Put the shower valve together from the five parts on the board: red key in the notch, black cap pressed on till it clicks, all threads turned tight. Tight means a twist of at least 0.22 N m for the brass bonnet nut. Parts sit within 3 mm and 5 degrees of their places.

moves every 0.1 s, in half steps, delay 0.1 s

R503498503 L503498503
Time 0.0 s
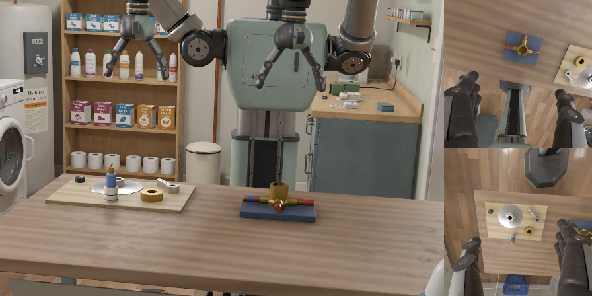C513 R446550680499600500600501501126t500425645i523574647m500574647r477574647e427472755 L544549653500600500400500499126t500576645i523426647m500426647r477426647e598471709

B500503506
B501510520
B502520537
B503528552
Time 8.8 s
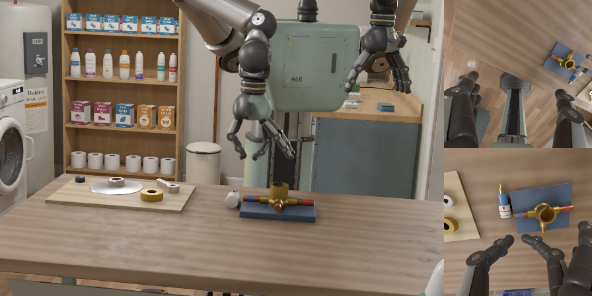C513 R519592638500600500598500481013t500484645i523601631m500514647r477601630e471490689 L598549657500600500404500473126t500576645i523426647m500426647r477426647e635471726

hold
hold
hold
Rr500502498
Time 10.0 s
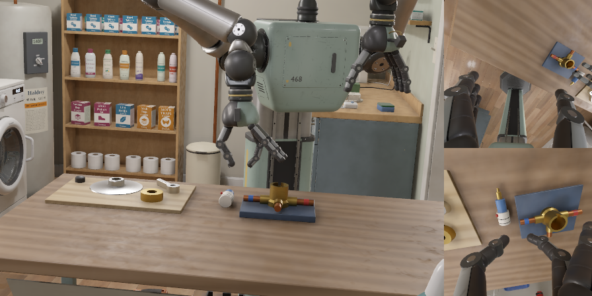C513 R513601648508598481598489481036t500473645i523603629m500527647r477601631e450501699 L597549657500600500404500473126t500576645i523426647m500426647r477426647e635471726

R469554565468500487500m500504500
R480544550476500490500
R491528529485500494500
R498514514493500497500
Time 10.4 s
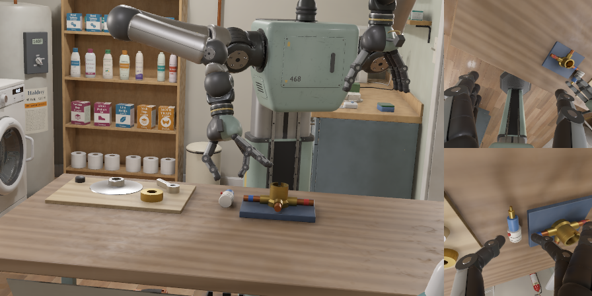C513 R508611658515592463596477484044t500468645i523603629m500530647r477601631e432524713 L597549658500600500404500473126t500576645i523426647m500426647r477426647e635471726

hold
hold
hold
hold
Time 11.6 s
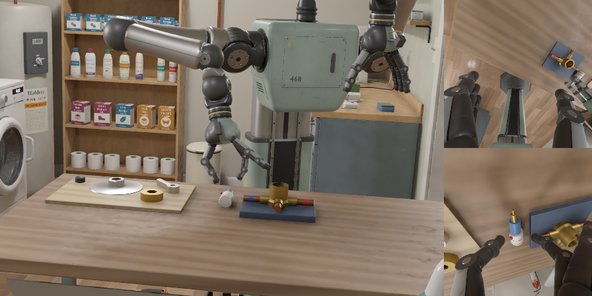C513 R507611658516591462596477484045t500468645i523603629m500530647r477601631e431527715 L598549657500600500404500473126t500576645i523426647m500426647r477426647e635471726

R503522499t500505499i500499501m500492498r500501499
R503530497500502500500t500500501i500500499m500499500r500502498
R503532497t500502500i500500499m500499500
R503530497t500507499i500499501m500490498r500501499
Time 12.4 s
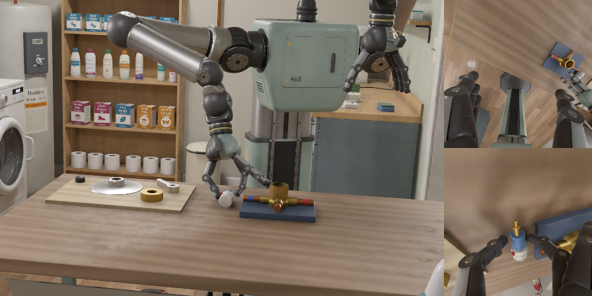C513 R508622657515591463596477483034t500473645i523602630m500525647r477601631e434524710 L598549657500600500404500473126t500576645i523426647m500426647r477426647e635471726

Rt500500501m500498499r500501499
R501496503t500504500i500501499m500495500
Rt500508500m500491500
Rt500505500m500496500
Rt500505500m500495500
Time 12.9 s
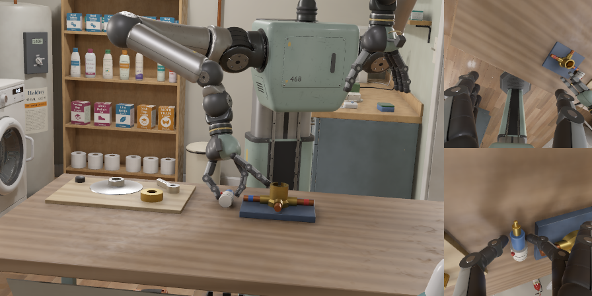C513 R508622657515591462596477483028t500475645i523601630m500521647r477603629e434524710 L598549657500600500404500473126t500576645i523426647m500426647r477426647e635471726

Rt500505500m500496500
Rt500501500m500497500
Rt500512495i500499500m500481492r500497503
Rt500522490i500496503m500467482r500494505
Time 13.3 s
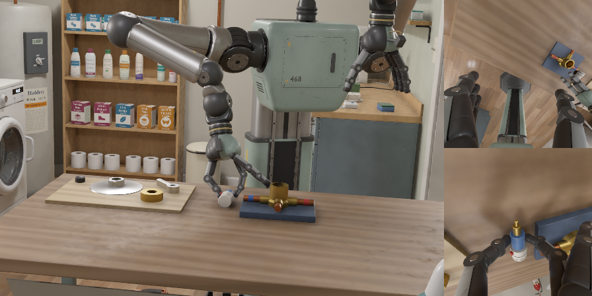C513 R508622657515591462596477483022t500479645i523601631m500519647r477603629e434524710 L598549657500600500404500473126t500576645i523426647m500426647r477426647e635471726

Rt500524489i500494505m500466481r500494505
Ri500495504m500468483r500494505
Rt500522490i500496503r500494505
Ri500496502r500494505
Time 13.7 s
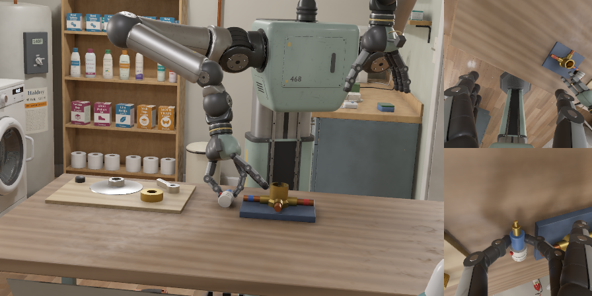C513 R508622657515591462596477483018t500481644i523593637m500516646r477596635e434524710 L598549657500600500404500473126t500576645i523426647m500426647r477426647e635471726

Rt500521491i500497502m500469484r500494504
hold
Ri500495503r500497502
Ri500496502r500495503
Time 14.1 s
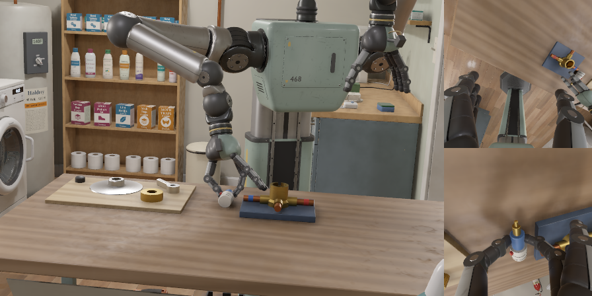C513 R508622657515591462596477483018t500481644i523590639m500516646r477589640e434524710 L598549657500600500404500473126t500576645i523426647m500426647r477426647e635471726

hold
R501482503i500497502r500497502
R501460503i500495502r500498501
R496444500502504494500
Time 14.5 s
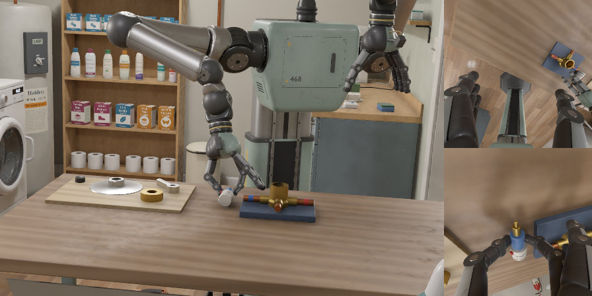C513 R508618657515591462596477483018t500481644i523584643m500516646r477585642e433524711 L598549657500600500404500473126t500576645i523426647m500426647r477426647e635471726

R492440499504512484500
R492456499508520475500i500497501r500499501
R494480500513524467500e484634550
R494494500516528459500e492614557
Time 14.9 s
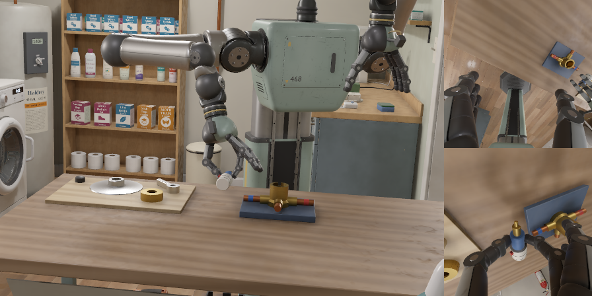C513 R507609656525590464589465472018t500481644i523579644m500516646r477584643e428539720 L597549658500600500404500473126t500576645i523426647m500426647r477426647e635471726

R492498499520534456500r500502498e496580559
R493496497524538451500r500504497e498560558
R493494497527536450500r500503498e501546550
R490496498532536448500r500497501e504542543
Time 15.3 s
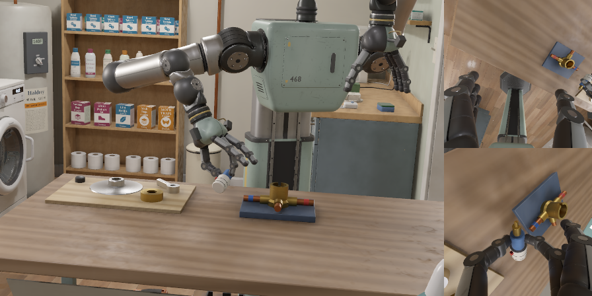C513 R505609655546583469562445445018t500481644i523578645m500516646r477586642e428559732 L598549657500600500404500473126t500576645i523426647m500426647r477426647e635471726

R491498496535534450500e509544532
R489500496537530450500e511538522
R491500496538528453500m500470485r500496502
R493500497540526454500r500496502
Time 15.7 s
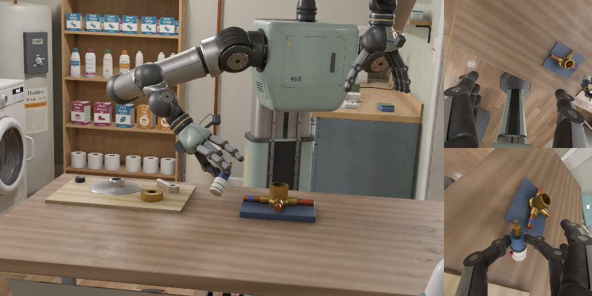C513 R503609654571566476520449416018t500481644i523578645m500516646r477581644e430570741 L597549657500600500404500473126t500576645i523426647m500426647r477426647e635471726

R491498496545524453500
R491500496547522454500
R491502496548520457500
R492504499544516460500
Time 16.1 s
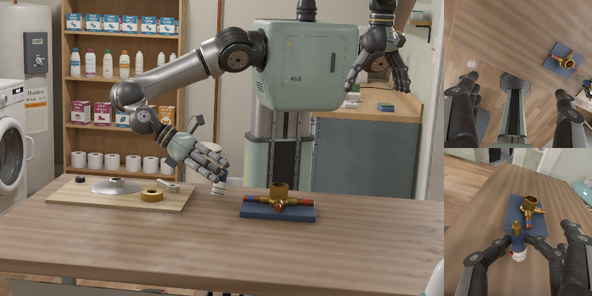C513 R501609653587546482491479403018t500481644i523578645m500517646r477578645e432576740 L598549657500600500404500473126t500576645i523426647m500426647r477426647e635471726

R494508500532510470500
R496514499518504483500
R497510501509502495500
hold
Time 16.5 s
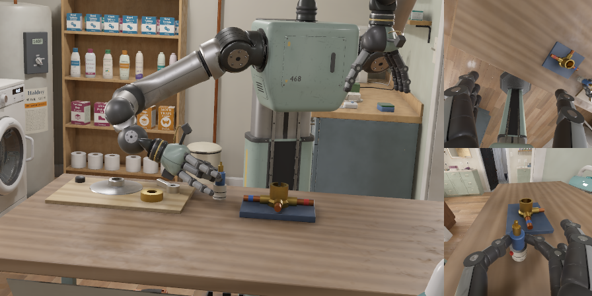C513 R499612652592535484484498401018t500481644i523578645m500517646r477578645e433578739 L598549657500600500404500473126t500576645i523426647m500426647r477426647e635471726

R501498503500500500500
hold
hold
hold
hold
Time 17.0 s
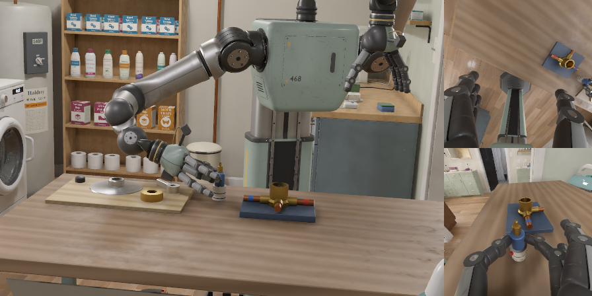C513 R499612652592535484484498401018t500481644i523578645m500517646r477578645e433578739 L598549657500600500404500473126t500576645i523426647m500426647r477426647e635471726

R503496503
R505496504
hold
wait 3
R499500504
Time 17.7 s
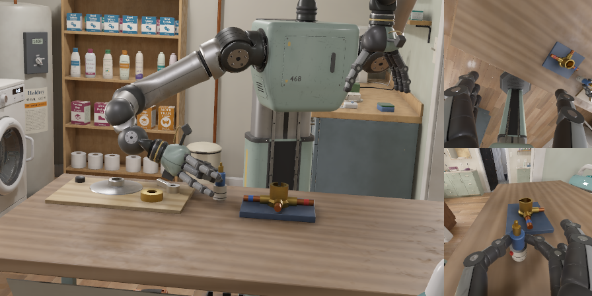C513 R500611652592535484484498401018t500481644i523578645m500517646r477578645e434578739 L598549657500600500404500473126t500576645i523426647m500426647r477426647e635471726

hold
R499502504499500497500
R501504503
R501506503
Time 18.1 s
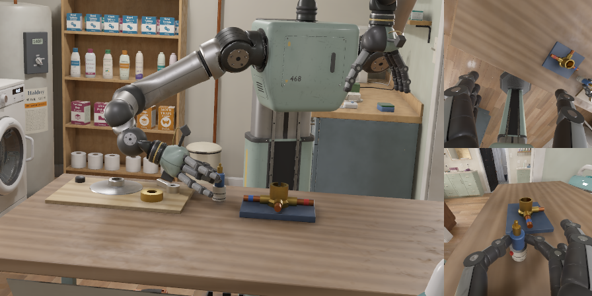C513 R499613652593534484484498401018t500481644i523578645m500517646r477578645e434578739 L598549657500600500404500473126t500576645i523426647m500426647r477426647e635471726

R501508503
R501510503
R501506503
hold
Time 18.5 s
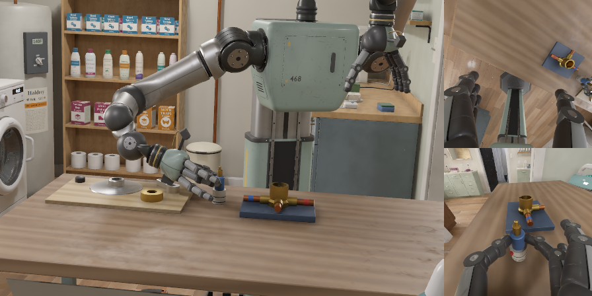C513 R499614652593533484484498401018t500481644i523578645m500517646r477578645e434578739 L598549657500600500404500473126t500576645i523426647m500426647r477426647e635471726

R501498503
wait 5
Rt500511496m500484494
Rt500499500m500499500
Rm500501500
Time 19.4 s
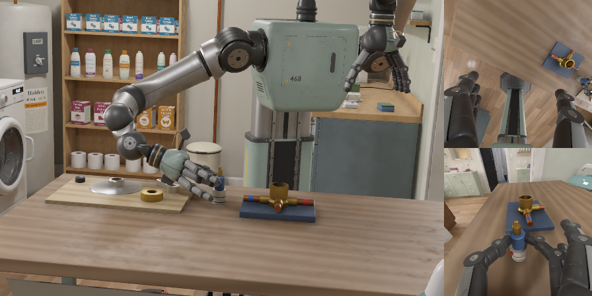C513 R499614652593534484484498401018t500481644i523578645m500517646r477578645e434578739 L598549657500600500404500473126t500576645i523426647m500426647r477426647e635471726

hold
Rt500499500
R503496503497500501500m500500499
R503492503488496508500t500495500i500502499m500504500r500502499
R503486503478490517500t500490500i500512494m500510500r500513493
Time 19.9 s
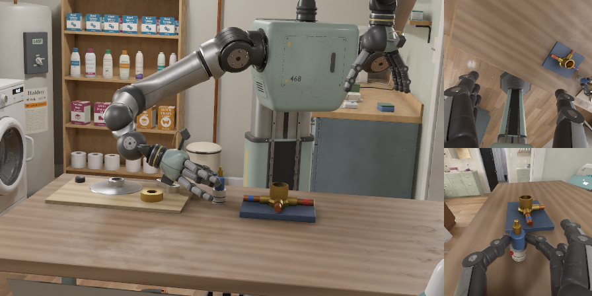C513 R499614652592534484484496401023t500478645i523578645m500519646r477578645e434578739 L598549657500600500404500473126t500576645i523426647m500426647r477426647e635471726

R503478503467484528500t500489500i500517490m500512500r500516491
R503474503458478535500t500493500i500516490m500508500r500515491
R503472503455472538500i500512491r500511492
R503472503455470538500i500509493r500508493
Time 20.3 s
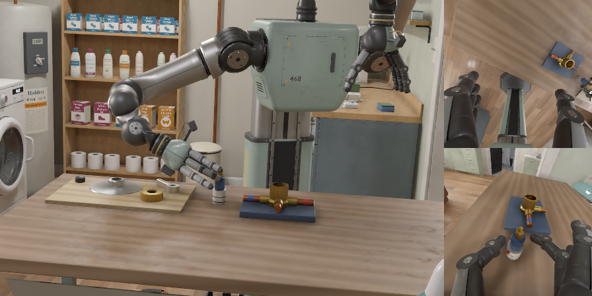C513 R500610653586550485502469405044t500469645i523595635m500530646r477595636e430570737 L598549657500600500404500473126t500576645i523426647m500426647r477426647e635471726

R503474503456466538500r500504496
R503478503459464537500r500504496
R504480501462462536500r500505495
R506484502466460536500i500501499
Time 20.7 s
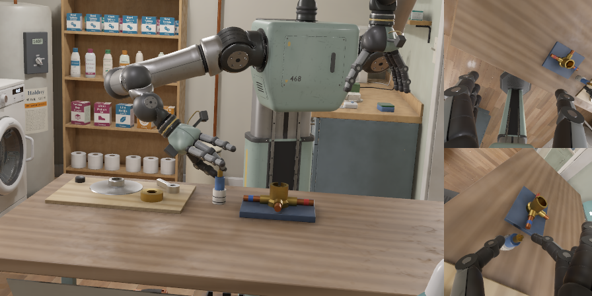C513 R500606652572568487537446424045t500468645i523602630m500530646r477597634e428560732 L598549657500600500404500473126t500576645i523426647m500426647r477426647e635471726

R505486504468458537500
R505486504469456535500
R505486504471452534500
R503486503473450534500
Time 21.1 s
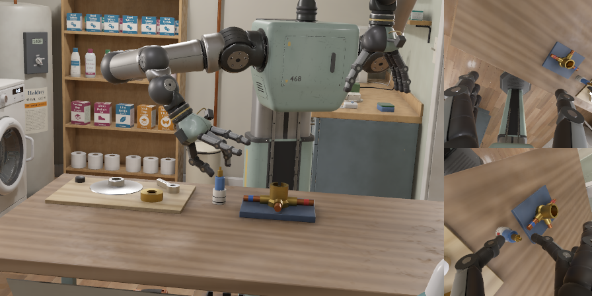C513 R500604652558581490568445451045t500468645i523602629m500530646r477597634e427550726 L598549657500600500404500473126t500576645i523426647m500426647r477426647e635471726

R504486501477450536500
R506486502479448535500
R506486502483446532500
R505486504485446531500e534420453
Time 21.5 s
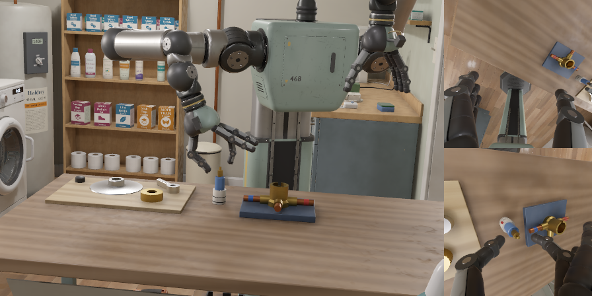C513 R501601652536593494593464496045t500468645i523603629m500530646r477597634e431527715 L598549657500600500404500473126t500576645i523426647m500426647r477426647e635471726

R505488504489446532500e542422450
R505488504491444533500e551418449
R506486502496444531500e560408453
R506488502500448528500e565416457
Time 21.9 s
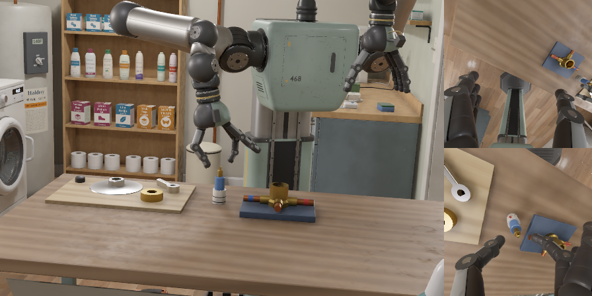C513 R501599653514599497592488538045t500468645i523603629m500530646r477597634e441509705 L597549657500600500404500473126t500576645i523426647m500426647r477426647e635471726

R504490501500458522500
R503492503500470515500
R501494503501486507500
hold
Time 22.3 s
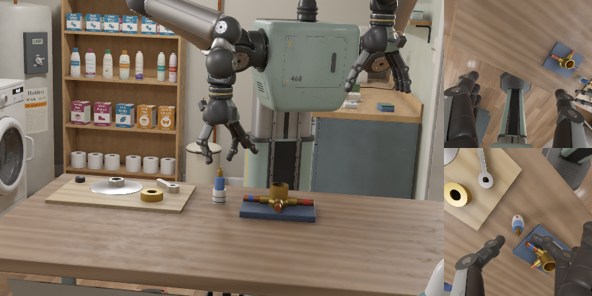C513 R502598653500600500578500563045t500468645i523603629m500530646r477597634e450500700 L598549657500600500404500473126t500576645i523426647m500426647r477426647e635471726

R501498503500500500500
hold
R503500503t500501500m500499500
R505514498t500505500m500495500
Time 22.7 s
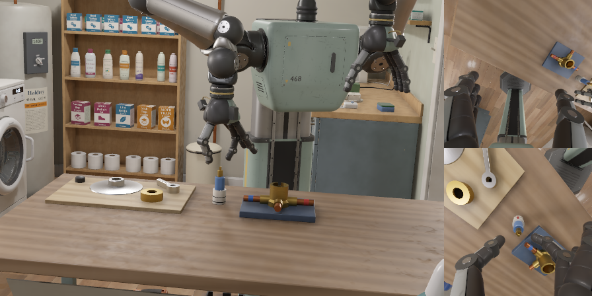C513 R502598653500600500578500563045t500468645i523603629m500530646r477597634e450500700 L598549657500600500404500473126t500576645i523426647m500426647r477426647e635471726

R509532495
R506544496t500503500
R503548499t500510497i500496504m500485496r500503498
R501544503t500502500i500500501m500498500r500505495
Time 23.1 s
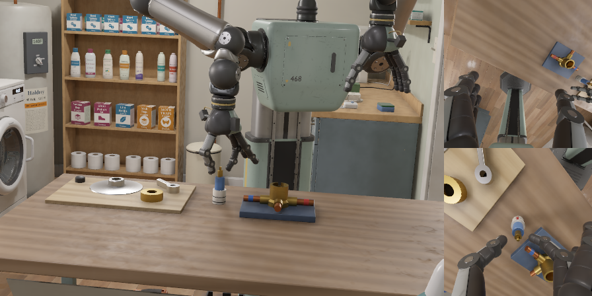C513 R503607651500600501578500563032t500473644i523602629m500523646r477598633e452503696 L598549657500600500404500473126t500576645i523426647m500426647r477426647e635471726

R500536504t500504501m500498501
R501520503t500505501i500501499m500504502
Rt500504501
R501498503t500505500
